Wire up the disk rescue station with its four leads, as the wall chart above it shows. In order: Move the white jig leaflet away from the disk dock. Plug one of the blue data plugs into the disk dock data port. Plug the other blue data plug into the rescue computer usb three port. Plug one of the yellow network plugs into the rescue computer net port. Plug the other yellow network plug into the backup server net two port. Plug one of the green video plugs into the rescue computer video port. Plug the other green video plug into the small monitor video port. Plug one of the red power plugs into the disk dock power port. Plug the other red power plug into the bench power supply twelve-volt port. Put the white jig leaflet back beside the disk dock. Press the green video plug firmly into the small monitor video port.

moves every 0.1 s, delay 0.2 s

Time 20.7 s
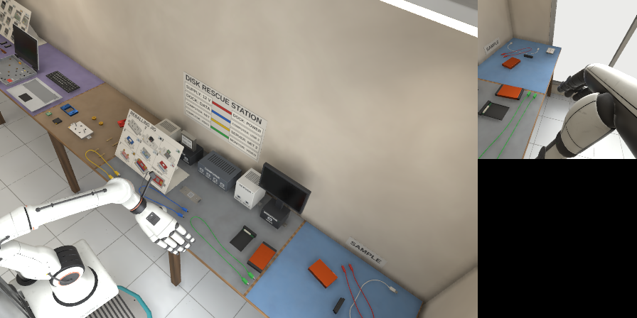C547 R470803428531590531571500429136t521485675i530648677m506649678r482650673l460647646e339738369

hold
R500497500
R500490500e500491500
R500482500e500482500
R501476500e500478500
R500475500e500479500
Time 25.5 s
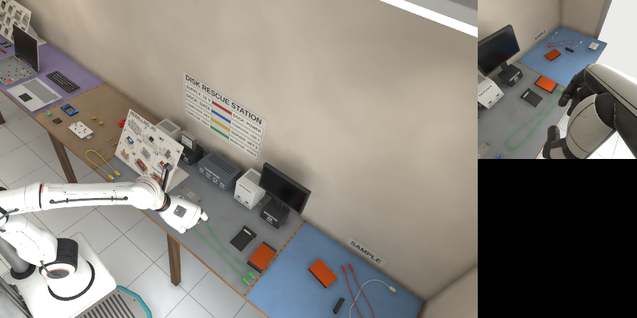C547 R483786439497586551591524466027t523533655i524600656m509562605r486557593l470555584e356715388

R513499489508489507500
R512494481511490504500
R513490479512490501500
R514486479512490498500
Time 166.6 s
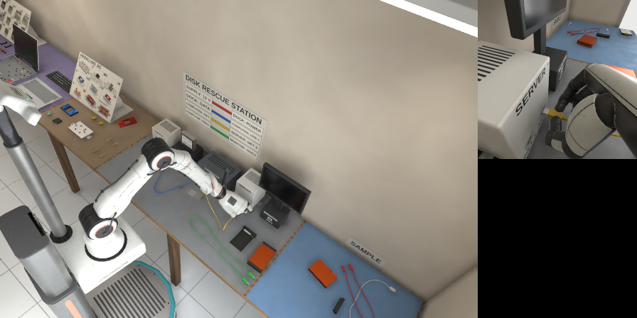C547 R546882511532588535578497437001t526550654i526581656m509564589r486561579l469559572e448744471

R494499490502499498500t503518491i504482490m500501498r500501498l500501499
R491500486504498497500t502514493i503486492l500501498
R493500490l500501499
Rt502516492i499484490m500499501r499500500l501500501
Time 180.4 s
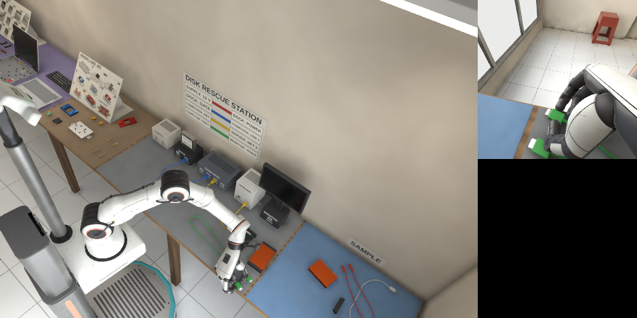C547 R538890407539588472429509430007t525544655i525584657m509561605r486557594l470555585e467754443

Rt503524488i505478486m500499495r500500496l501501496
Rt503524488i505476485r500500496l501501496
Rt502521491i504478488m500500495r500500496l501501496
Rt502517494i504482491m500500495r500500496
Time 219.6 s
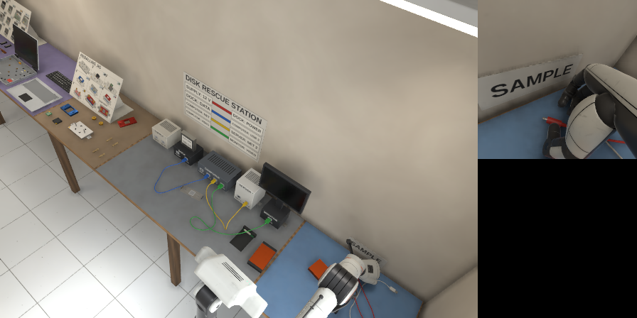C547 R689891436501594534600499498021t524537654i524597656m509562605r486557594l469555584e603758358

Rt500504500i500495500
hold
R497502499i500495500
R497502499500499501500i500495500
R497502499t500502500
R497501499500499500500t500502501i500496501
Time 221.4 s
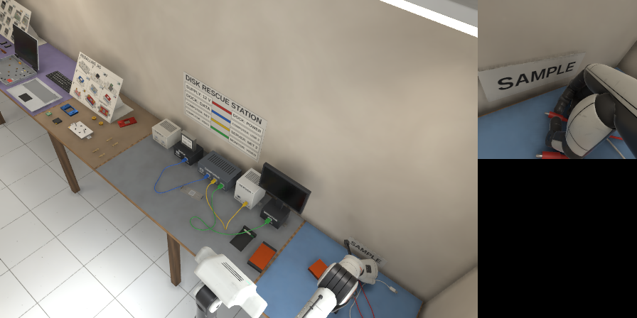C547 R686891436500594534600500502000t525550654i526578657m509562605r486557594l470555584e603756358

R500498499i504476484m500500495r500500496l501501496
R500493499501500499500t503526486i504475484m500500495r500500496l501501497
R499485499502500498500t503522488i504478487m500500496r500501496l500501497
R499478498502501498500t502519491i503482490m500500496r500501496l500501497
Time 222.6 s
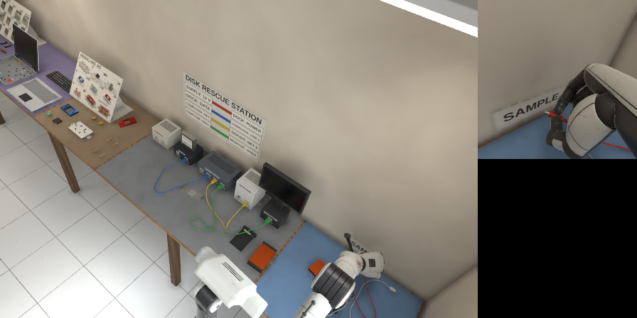C547 R683857433516589543599485496000t525552654i526576656m509563589r485560580l469560572e589736347

R493446494504502493500i505476483
R493446495505502493500
R494447495505502494500
R494446495504502493500
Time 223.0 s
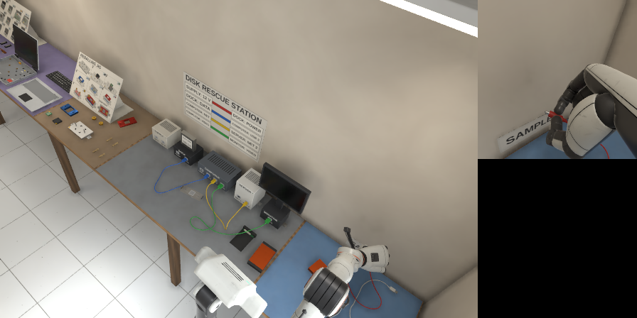C547 R680834431526583549596474492000t525552654i526576656m509564589r486561579l469560572e579726338

R494446496504502493500
R495447496505502493500
R495446497505502493500
R495447497504502494500
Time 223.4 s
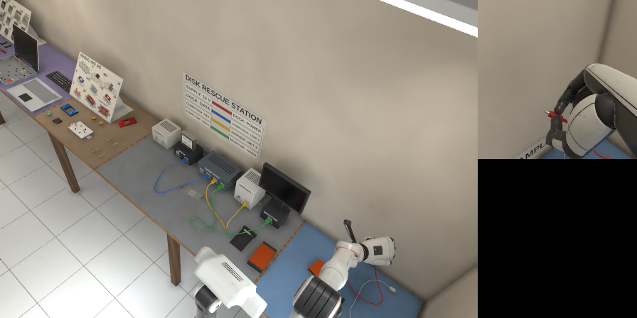C547 R679810429537576554593465487000t525552654i526576657m509564589r486561579l469560572e569719328

R495446497504502493500
R495446497504501493500
R495446498505501493500
R496446498504502494500t504525486i505477485
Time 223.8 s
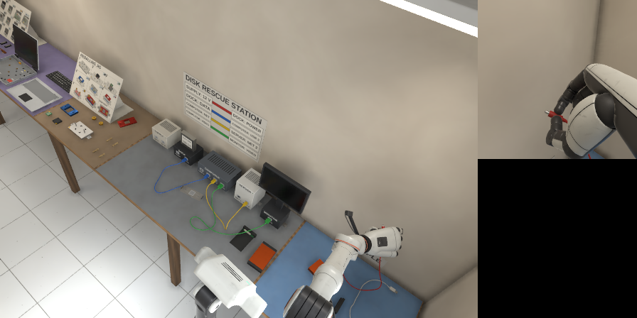C547 R677786429546568557588456482000t525552654i526576657m509564589r486561579l469560572e562716320

R496447496503502495500t503521489i504481488m500501499r500501499
R493451493503501496500t503518491i503484490
R489456488503500496500t503517491
R486460484503501496500t502514493i501486492
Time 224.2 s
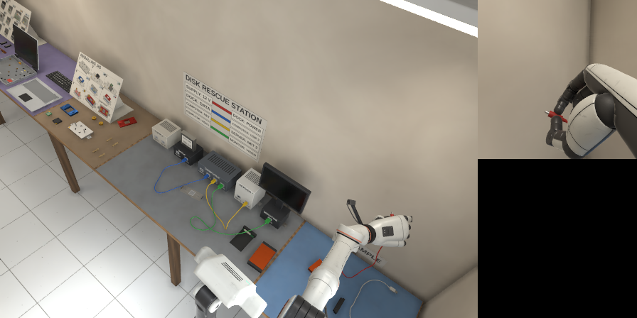C547 R675763427552561560584451477000t525552654i528577657m509564588r486561579l469559572e556714313

R484466481502501497500t502512494i499489493
R485471483502501497500t503514493i502488492
R487472485502501497500t503516491i503485490m500500501
R491473489t503519490i504482489r499500500
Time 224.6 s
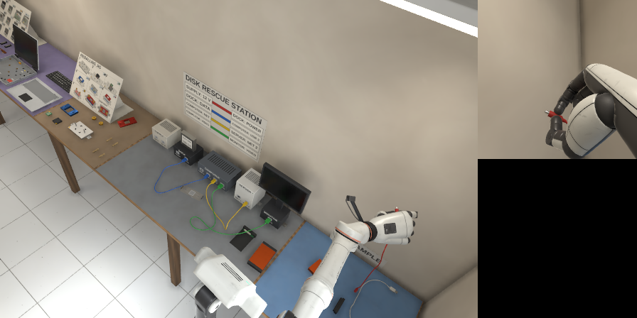C547 R669748420556556561581447474000t525552654i526577657m509565588r486561579l469559572e549713303

R493475491t503522488i502480487
R491482489
R487489484
R485494481t503518490i504484490m500500499r500501499
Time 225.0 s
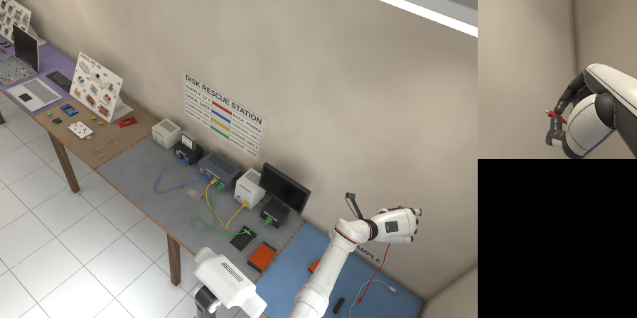C547 R666738416557555561580447473000t525552654i526577657m509565589r485561579l469559572e544714297

R486497481t502514493i502488493m500500498l500501499
R489499486t503516491i503485491m500500499
R493500491t503519490i504483489l500500501
R497500496t503522488i503480487m500500501
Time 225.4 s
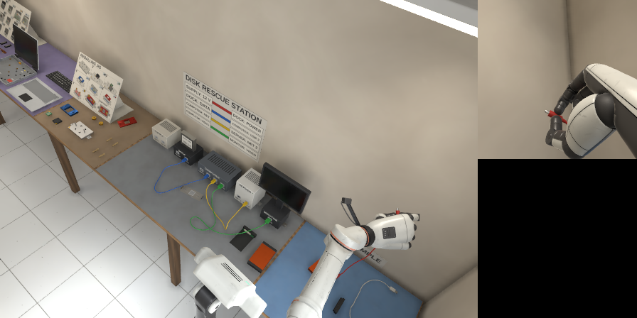C547 R660736408557554561580446473000t525552654i527577657m509565587r486562578l468560571e539715289

Rt502518490i501483489l501500500
Rt502514493i502487493m500500499
Rt502512494i501489494m500500499
Rm500499500
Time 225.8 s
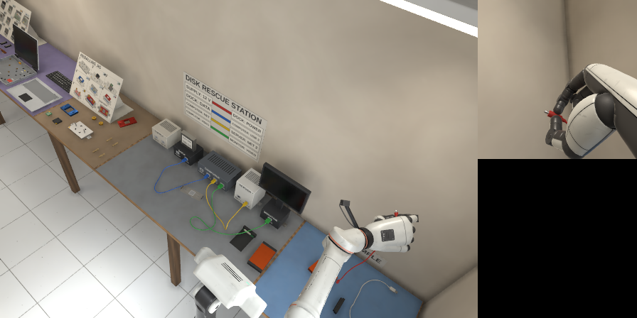C547 R659736408557555561580446473000t525552654i527577657m509565588r486562578l468560571e538715288

Rm500500501l501499501
hold
hold
hold
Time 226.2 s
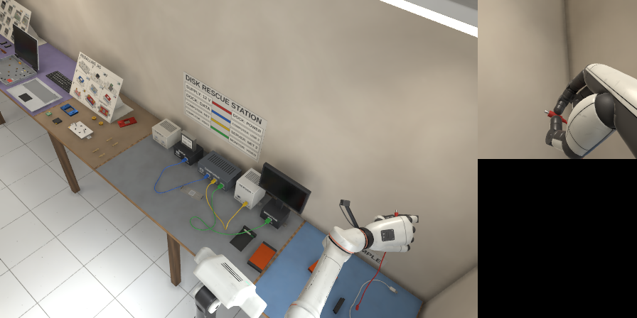C547 R659736408557555561580446473000t525552654i527577657m509564588r486562579l469560572e538715288

hold
hold
hold
hold
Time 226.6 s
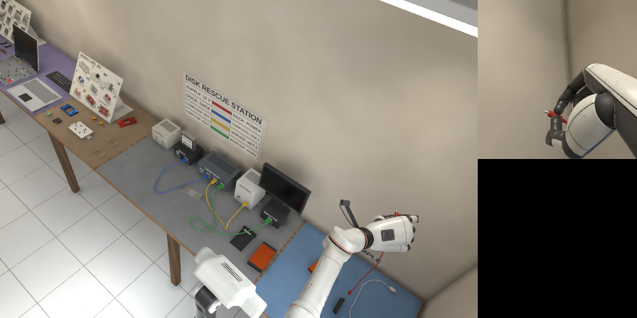C547 R659736408557555561580446473000t525552654i527577657m509564588r486562579l469559572e538715288

hold
hold
hold
hold
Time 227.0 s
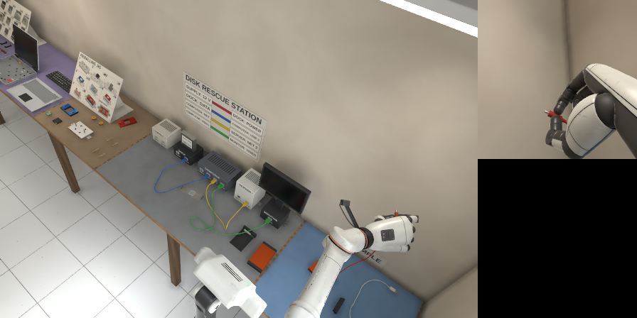C547 R659736408557555561580446473000t525552654i527577657m509564588r486562579l469559572e538715288

hold
hold
hold
hold
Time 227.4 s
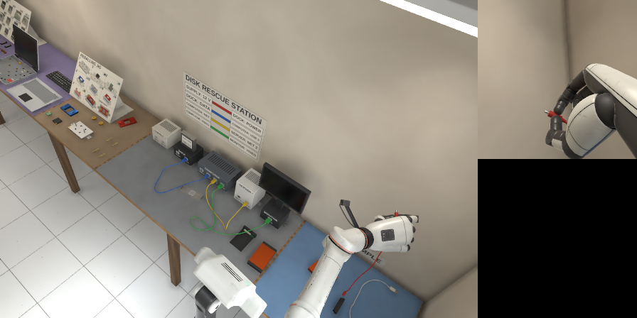C547 R659736408557555561580446473000t525552654i527577657m509564588r486562579l469559572e538715288

R500499499
R499496498
R499491497
R498486497
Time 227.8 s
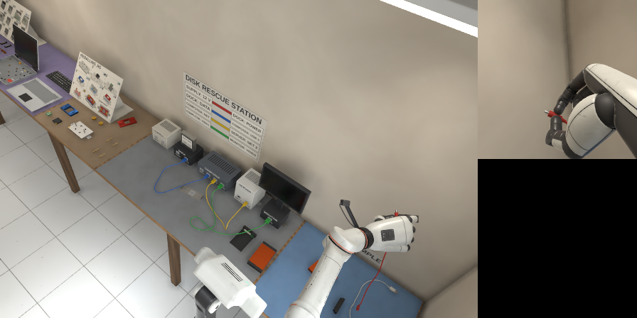C547 R659735408557555561580446473000t525552654i527577657m509564588r486562579l469559572e538715288

R497485496
R497486496
R498490497
hold
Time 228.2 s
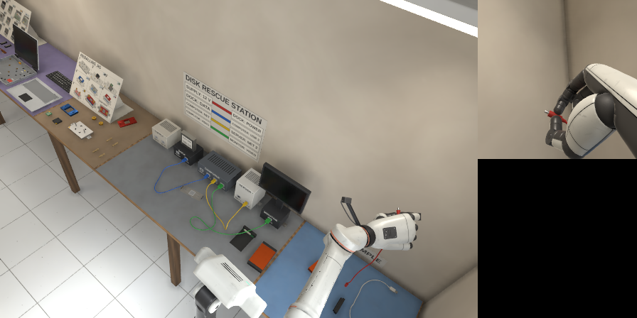C547 R658730406557555561580447473000t525552654i527577657m509564588r486562579l469559572e538716287

R500498499
hold
R500499499
hold
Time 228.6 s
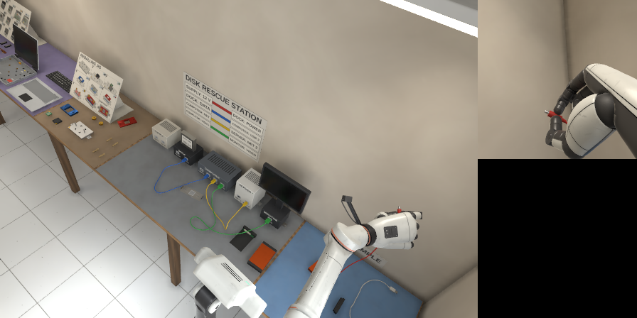C547 R658729406557555561580447473000t525552654i527577657m509564588r486562579l469559572e537716286

hold
B500503500
B499507500
B498510500
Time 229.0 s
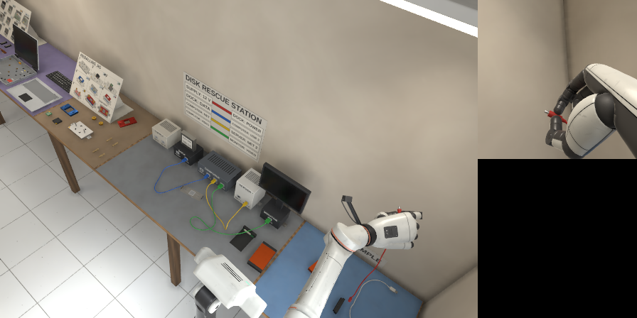C547 R658728406557555561580447473000t525552654i527577657m509564588r486562579l469559572e537716286

B498513500
B498516500
B498520500
B497523500
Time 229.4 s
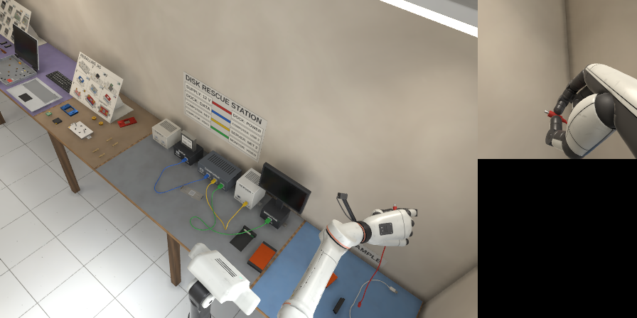C547 R653728410557555561580447473000t525552654i527577657m509564588r486562579l469559572e532716290

B497526500
B496529500
B496533500
B495536501
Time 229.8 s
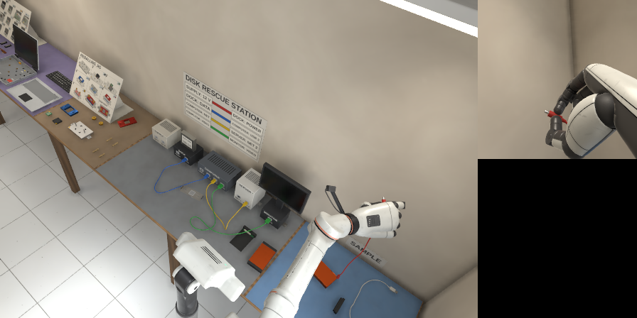C547 R645729417557555561580447473000t525552654i527577657m509564588r486562579l469559572e524716297

B495539501
B495541500
B495544500
B494547500
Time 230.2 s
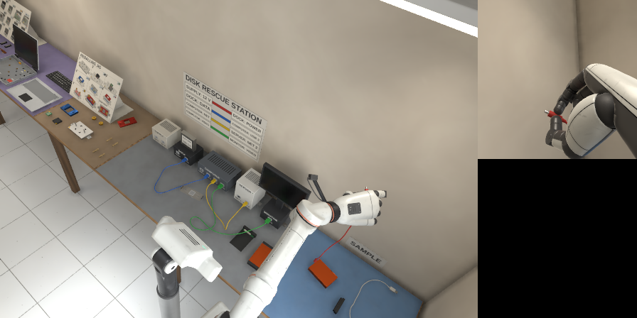C547 R631728428557555561580447473000t525552654i527577657m509564588r486562579l469559572e511716308

B493550500
B493552500
B493553501
B493556501
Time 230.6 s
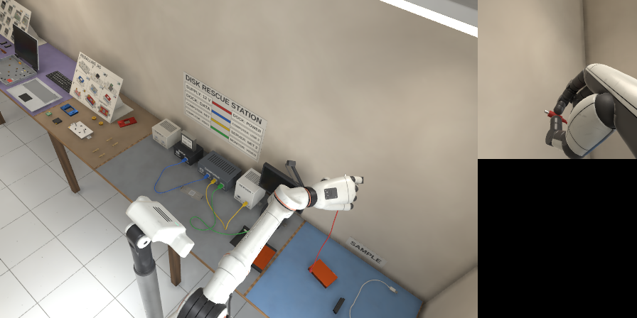C547 R614728442557555561580447474000t525552654i527577657m509564588r486562579l469559572e494716322

B492559500
B492561500
B492562500
B492564500
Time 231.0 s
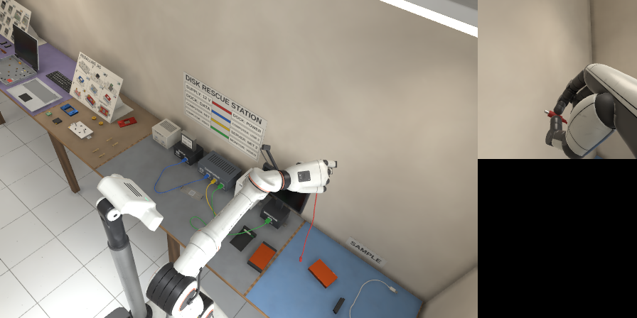C547 R594728458557555562580446474000t525552654i527577657m509564588r486562579l469559572e474716338

B491566501
B491569501
Rt503514493i502488493m500500501r500499500 B491569500
B491571500
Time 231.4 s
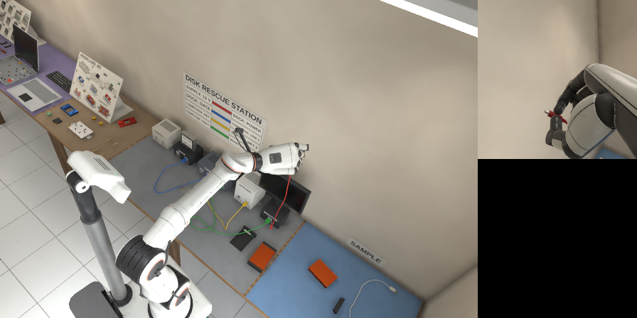C547 R571728477557555562580446474000t525552654i527577657m509564588r486562579l469559572e451716357

Rt503513493i502489494 B491570501
B491572501
B491573500
B491573500
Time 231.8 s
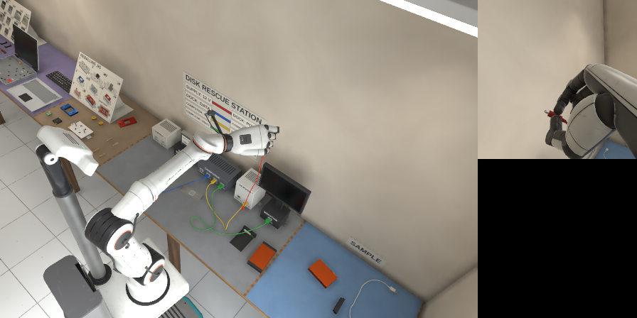C547 R550728495556555562580447474000t526552654i527577657m509564589r486561579l469559572e433716372

B491574500
B490575501
B490576501
B490576500
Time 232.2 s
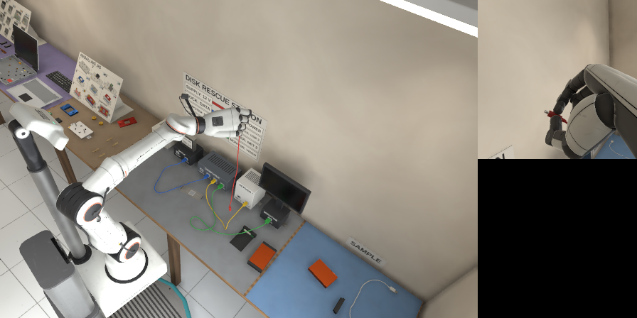C547 R521729518556555562580447474000t526552654i528577657m509564589r486561579l469559572e401716398

B490575500
B490574501
B491574501
B491573500
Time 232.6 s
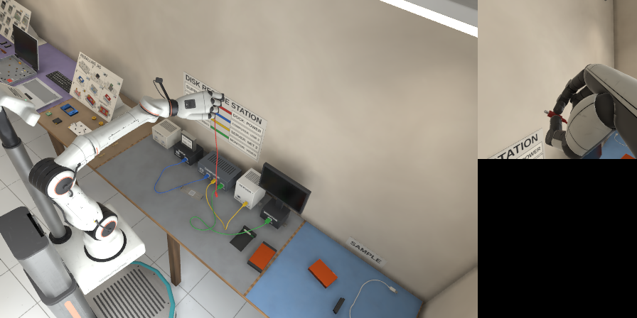C547 R494728540556555562580446474000t526552654i528577657m509564589r486561579l469559572e375716419

Rt502514493i501488493 B491574500
B491571500
Rt503514492 B490572500
Rt503513493i502490494 B491570501
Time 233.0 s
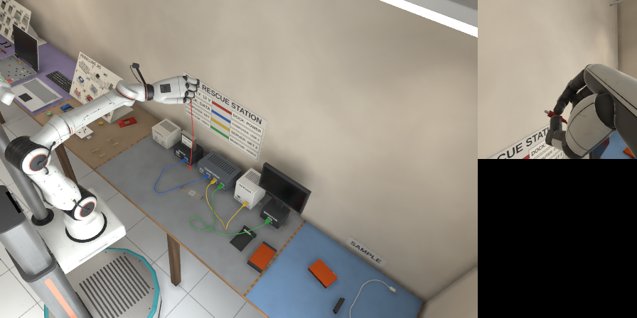C547 R469728560556555562580447474000t525552655i526577657m509564589r486561579l469559572e350716440

B491570501
B491568500
B491568500
B492564501
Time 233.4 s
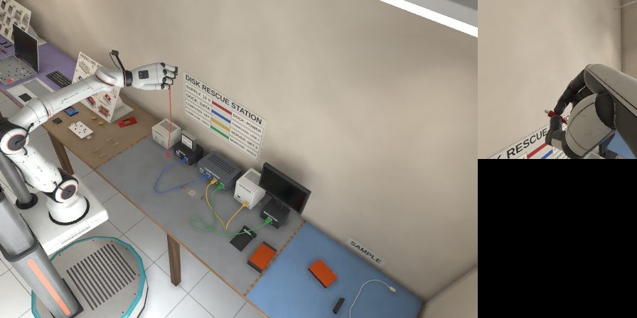C547 R448729578556555562580447474000t526552654i526577657m509564589r486561579l469559572e332716454

B492562500
B492562500
B492559501
B493556501
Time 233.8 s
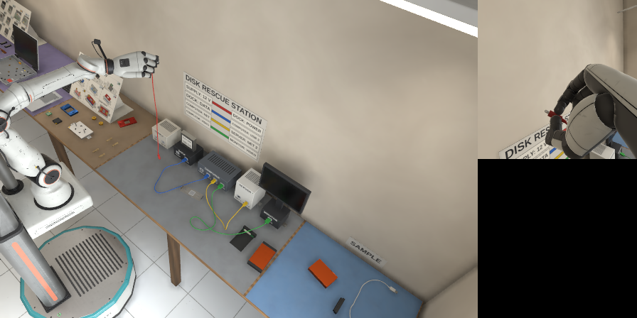C547 R423728598556555562580447474000t526552654i526577657m509564589r486561579l469559572e303716477

B493554500
B493554500
B494551500
B494548500
